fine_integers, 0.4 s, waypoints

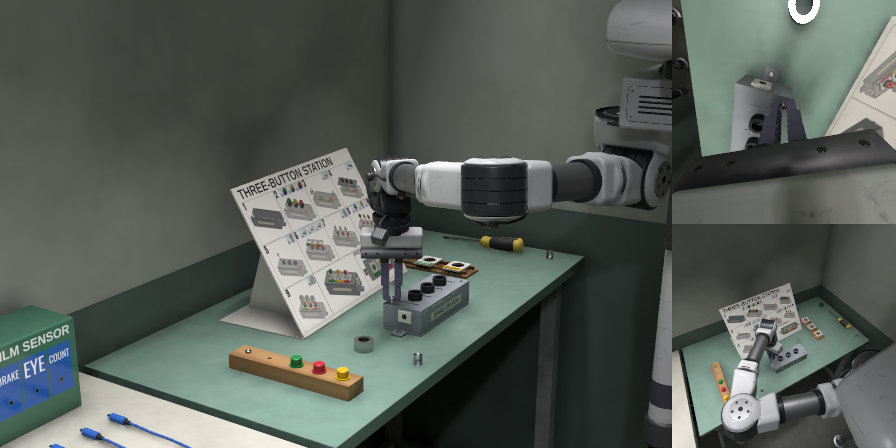R 624 140 69, -1 0 -100, 87 49 -1, 10. Camera -208 1552 675, 54 -80 -28, -83 -56 -1
62384,13964,6869,-15805,-27074,68,976

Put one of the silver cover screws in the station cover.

62385,13967,6669,-15831,-27144,15,0
